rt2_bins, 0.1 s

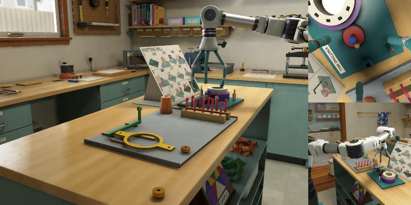R 551 -447 106, 0 0 -100, -32 95 0, 117, tips 0 -65 200, 56 32 201, -56 32 200. Camera 278 780 311, 39 -89 -23, -92 -39 -1

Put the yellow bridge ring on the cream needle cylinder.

0 130 142 129 128 127 125 70 128 128 128 128 128 128 128 128 128
